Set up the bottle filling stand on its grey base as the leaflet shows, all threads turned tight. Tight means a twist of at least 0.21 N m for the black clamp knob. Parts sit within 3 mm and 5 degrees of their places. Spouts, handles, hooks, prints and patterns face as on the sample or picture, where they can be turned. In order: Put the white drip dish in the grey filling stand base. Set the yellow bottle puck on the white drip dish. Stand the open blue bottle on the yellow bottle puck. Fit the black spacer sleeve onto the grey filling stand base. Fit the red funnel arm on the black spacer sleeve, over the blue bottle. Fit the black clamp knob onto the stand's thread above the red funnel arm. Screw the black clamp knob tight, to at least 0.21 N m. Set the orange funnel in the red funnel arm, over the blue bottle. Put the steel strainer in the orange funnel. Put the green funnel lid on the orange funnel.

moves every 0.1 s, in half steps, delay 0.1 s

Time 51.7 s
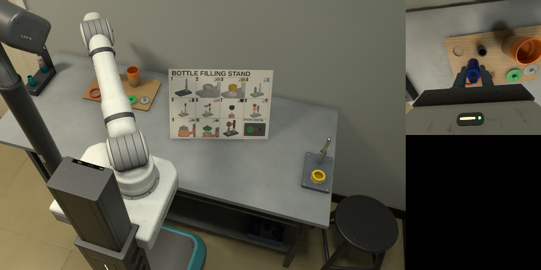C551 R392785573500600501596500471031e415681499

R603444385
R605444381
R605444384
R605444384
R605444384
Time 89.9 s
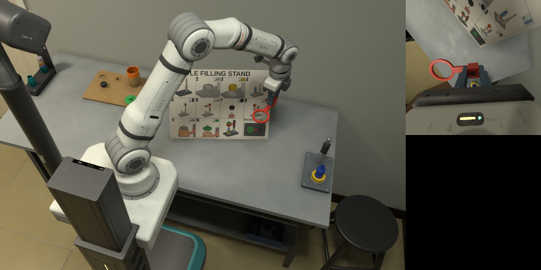C551 R568741480500600500558500581025e495640440

R605526456499480498500
R605526456499480498500
R605524458500480500500
R604524457502482499500
R604526457501480497500
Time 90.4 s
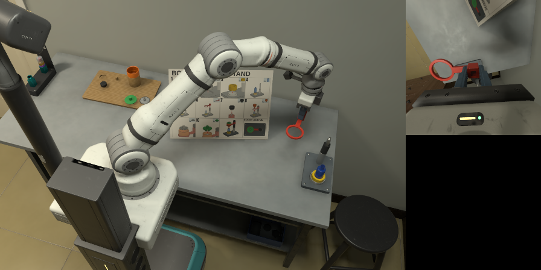C551 R595747469499600500544500590025e514654439

R602526458501482497500
R589528464499484498500
R572530471500486500500
R542528484
R519526492
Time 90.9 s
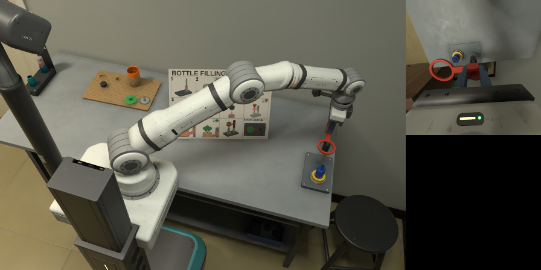C551 R618755459499600500529500596025e531676436

R503518498
R500510500
R500504500
hold
hold
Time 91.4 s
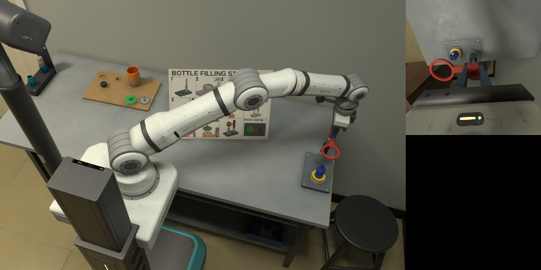C551 R621759458500600500529500596025e533680435

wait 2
R500502500
R500506500
R498510501
R498510501
R498510501
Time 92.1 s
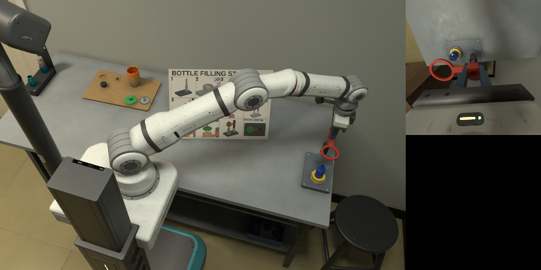C551 R621760458500600500529500596025e533680436

R500512500
R500512500
R500512500
R500510500
R499510498
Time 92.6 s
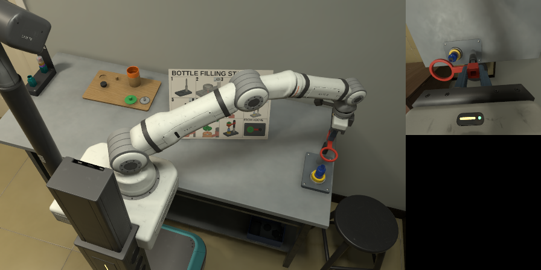C551 R621763458500600500529500596025e533681436

R500510500
R500510500
R500510500
R500510500
R502512499
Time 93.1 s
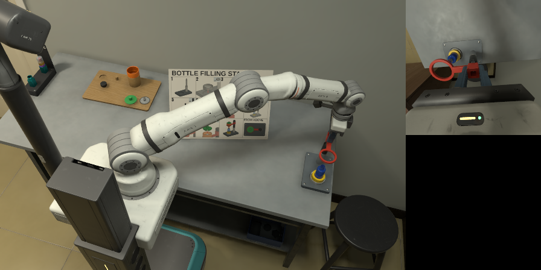C551 R620766458500600500529500596025e534682436

hold
hold
hold
R502508499
R502518499499500498500
R502524499
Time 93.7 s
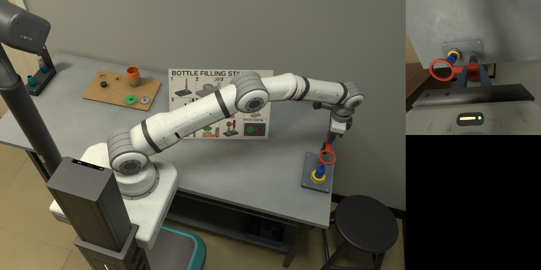C551 R620768458500600500529500596025e534683436

R502518499
R502514499
R502512499
hold
hold
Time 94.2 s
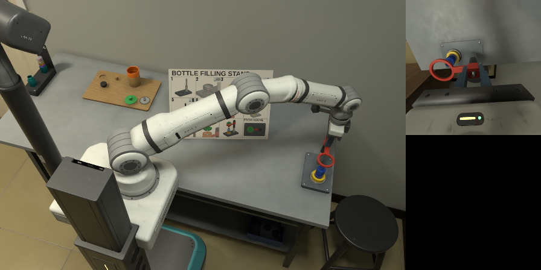C551 R620772458500600500529500596025e535685436

R502502499500500500511
hold
hold
hold
R500496500
R500480500
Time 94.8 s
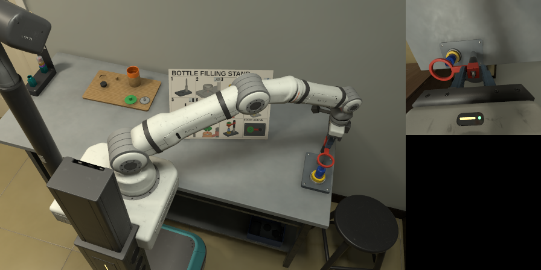C551 R621773458500600500529500596036e535685436

R500462500
R497442502500504500500
R491434501500508500508
R475444505500510500500
R452466511500512500500
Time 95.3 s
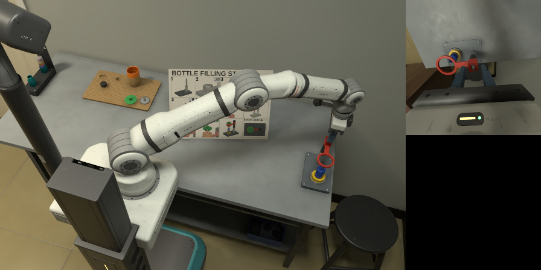C551 R620762458500600500531500595036e533680436

R425488517500514500500
R405500520500516500500
R393504524501516502500
R391504525501516502500
R391504525498516501500
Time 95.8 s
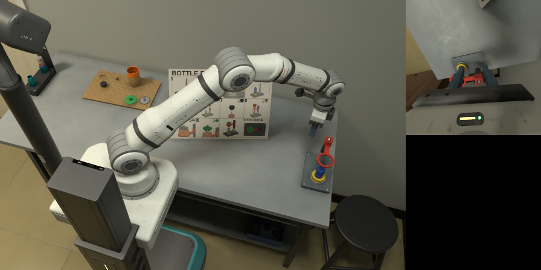C551 R601759462500600500543500591044e520661437

R390506523498516501500
R389506524500518500500
R390504523501518502500
R390504523501516502500
R391504525499516503500
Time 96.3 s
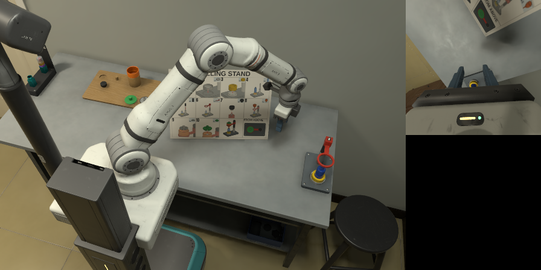C551 R573760469501600500556500583044e504646439

R391506525498516501500
R391506525500518500500
R390506523501518502500
R390504523501516502500
R390504523498516501500
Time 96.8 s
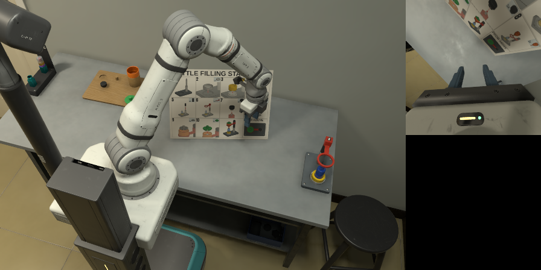C551 R545762475501600500567500574044e489637441

R391504525498516501500
R399504522501516502500
R411504519501514502500
R432504514501510502500
R456502510500506500500
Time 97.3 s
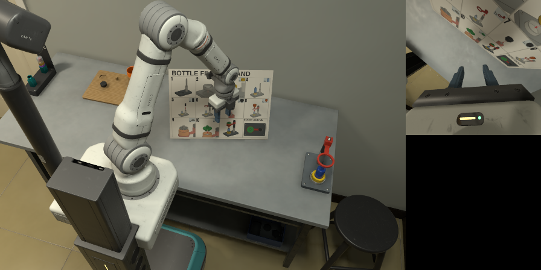C551 R519763481500600500577500564044e476631442

R479502505
R494500502
hold
hold
hold
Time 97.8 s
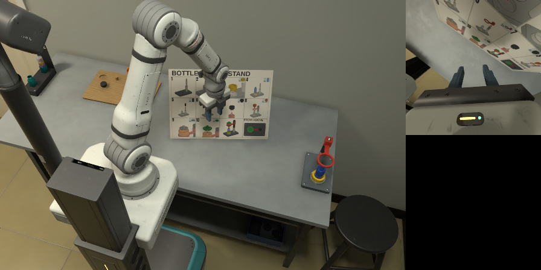C551 R513763482501600500579500562044e473630442

R482500505501504502500
R460500512501508502500
R431500520500512500500
R411498526500514500500
R395498530500516500500
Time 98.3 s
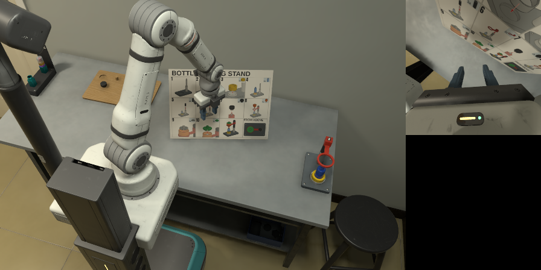C551 R506763484500600500582500558044e470630442

R389500532500518500500
R387500533500520500500
R389500532499520503500
R389500532499520503500
R387500533501518502500
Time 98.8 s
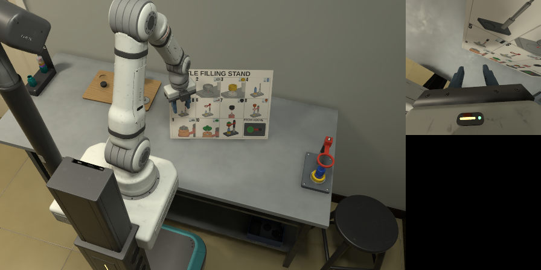C551 R478763492501600500590499544044e458628444

R388502537501518502500
R390504540501520502500
R394508547499520503500
R396512553499518503500
R399518558499518503500
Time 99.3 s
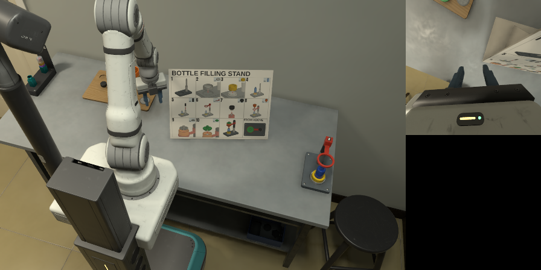C551 R451764502501600500596499528044e447629449

R404522565501520502500
R410526570500520500500
R413530575500520500500
R419532581501520502500
R426534584501520502500
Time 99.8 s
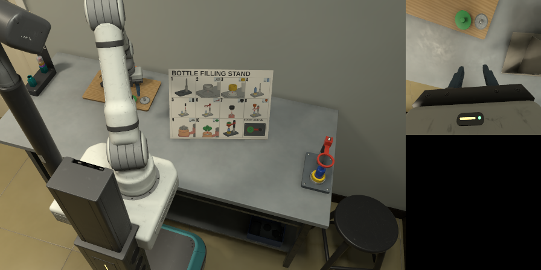C551 R427770518501600499599499512044e436636464

R429536584501518502500
R429538584501518502500
R430538586501520502500
R432538585501520502500
R432538585500518500500
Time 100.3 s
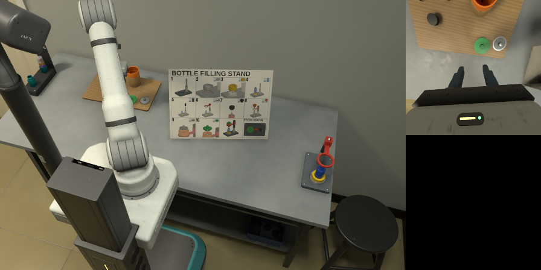C551 R409779540500600500600500495044e425651480

R432538585500518500500
R430538586501520502500
R432538582501520502500
R440538572501516502500
R451538560501512502500
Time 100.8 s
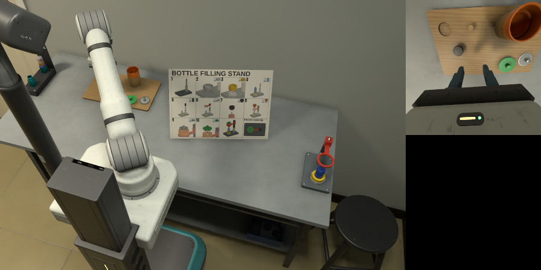C551 R391789561500600499597500477044e415671494

R471536536503508501500
R490530517
R498518504
R498510501500500500500
hold
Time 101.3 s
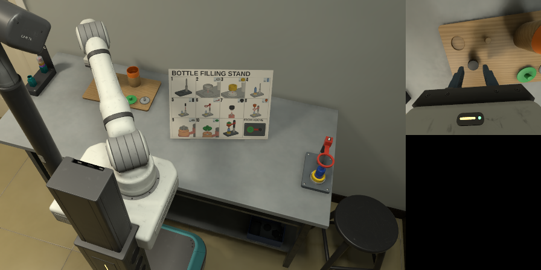C551 R385797570500600500596500471044e411684499

hold
hold
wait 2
R502510499
R502522499
R502532499
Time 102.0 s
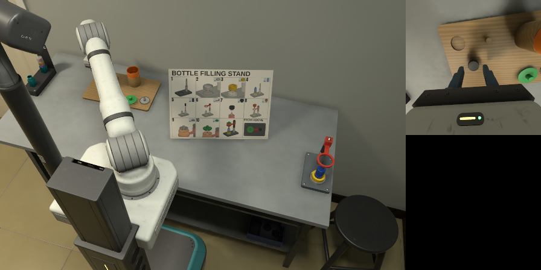C551 R384798570500600500596500471044e411685500

R500530500
R500526500
R500518500500500500480
R500512500
R500508500
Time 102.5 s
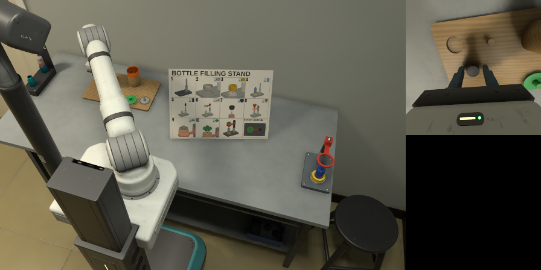C551 R385805570500600500596500471044e410690501

hold
hold
hold
hold
hold
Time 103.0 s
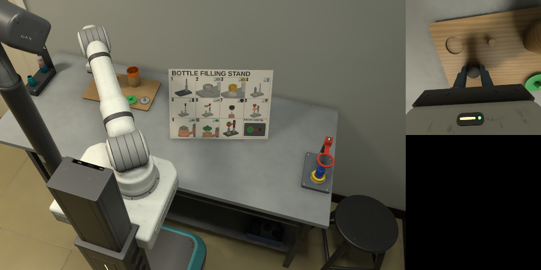C551 R385806570500600500596500471029e410690501

hold
R500480500500500500493
R502462496500500500504
R513450487
R526450470
R547448452
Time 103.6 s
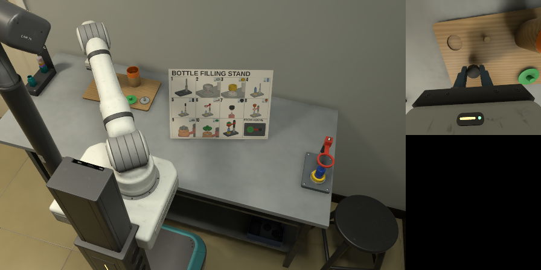C551 R386799568500600500596500472029e411685500

R565444432
R582436414
R589430404
R595426398
R595426398
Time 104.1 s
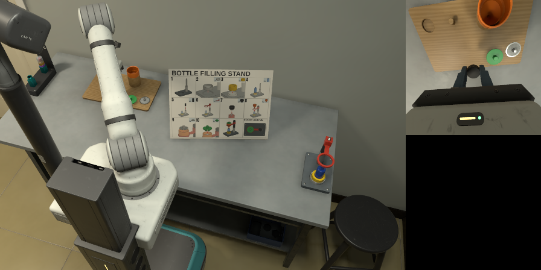C551 R404783548500600500596500472029e421660488

R598426398
R599426400
R603430402
R608436406
R618446411
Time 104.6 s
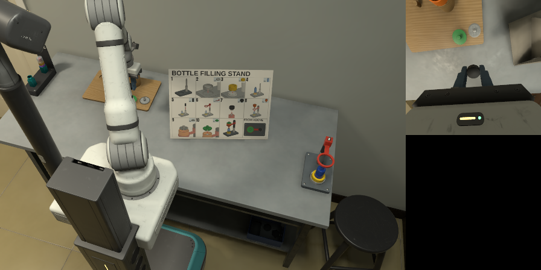C551 R429765523500600500596500472029e436637466

R628456418
R638466429
R645476439
R648486448
R652494453
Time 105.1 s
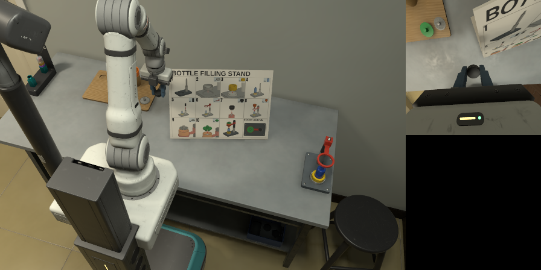C551 R462756504499600500596501472029e450627445

R654498457501500497500
R655500458
R657500457
R657500457
R657500457
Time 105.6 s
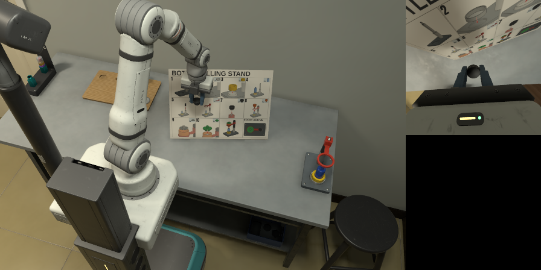C551 R500756492499600500596501471029e463628441

R657500457
R658500459
R658500459
R657500457
R657500457
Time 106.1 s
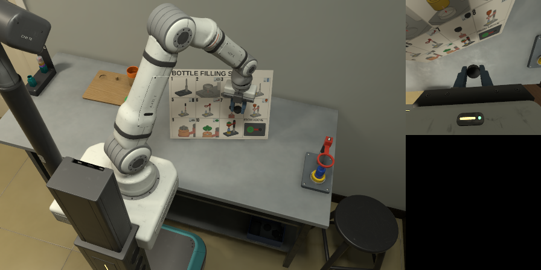C551 R539756482499600500596501471029e482633441

R657500457
R657502457
R657500457
R657500457
R657500457
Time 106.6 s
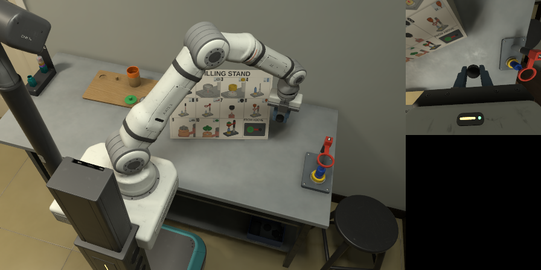C551 R577755471499600500596500471029e503645440

R654502457
R643502459
R630502463
R604506471
R578514479
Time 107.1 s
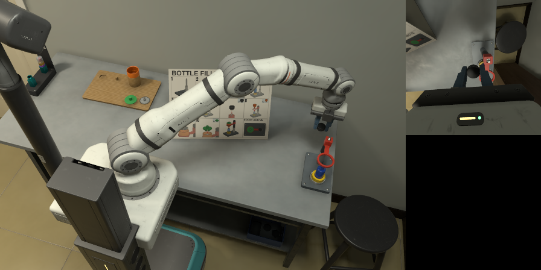C551 R612755460499600500596500471029e525667437

R545522489
R520524494
R506518498
R502510499
hold
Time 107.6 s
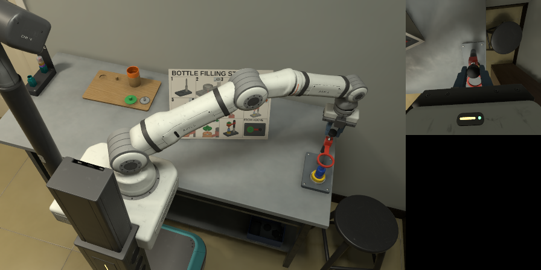C551 R621760458500600500596500471029e533680436

R500502500
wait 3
R498502501
R498506501
R498510501
R498512501
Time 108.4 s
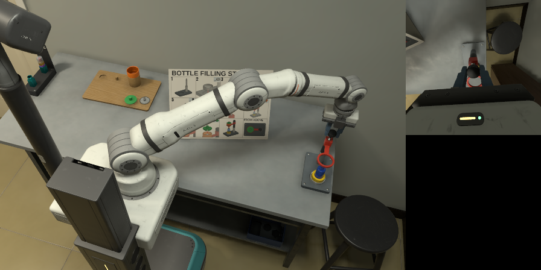C551 R621761458500600500596500471029e533681436

R497512499
R497510499
R500510500
R500510500
R500512500
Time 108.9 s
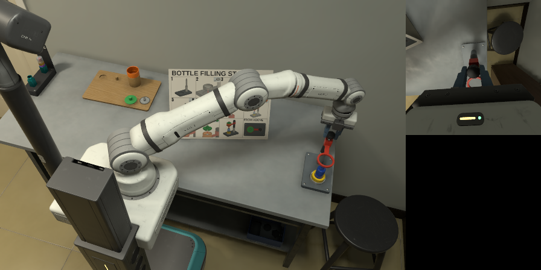C551 R620764458500600500596500471029e533681436

R498516501
R498510501
hold
hold
R497506499501542502492
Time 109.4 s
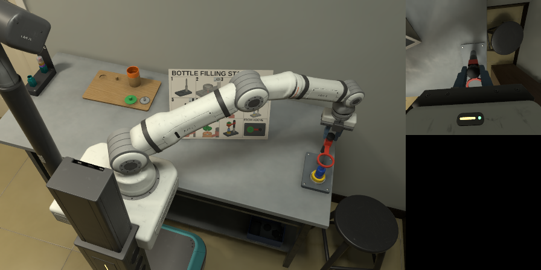C551 R621766458500600500596499471028e534682436

R497506499501586502500
R497506499501612502500
R497506499501608502500
R496506501501584502500
R496506501501558502500
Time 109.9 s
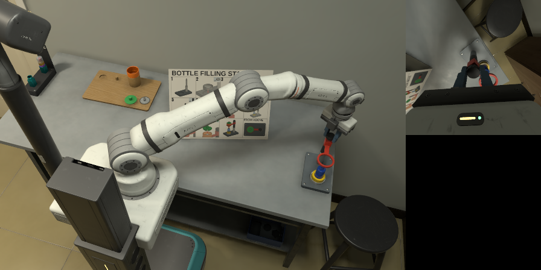C551 R621766458501600500558499419028e534682436

R497506502501542502500
R497506502501538502500
R497506502501538502500
R497506502501544502500
R497506502501568502500
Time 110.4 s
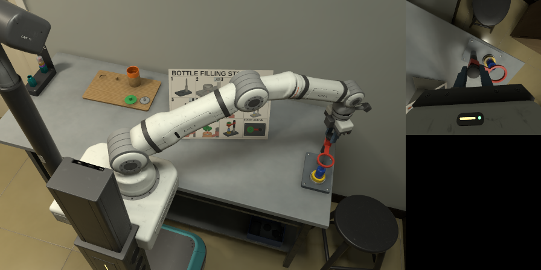C551 R621766458501600500521500402028e534682436

R497506502501594502500
R495506503502610503500
R495506503502612503500
R495506503502614503500
R496506505501608502500
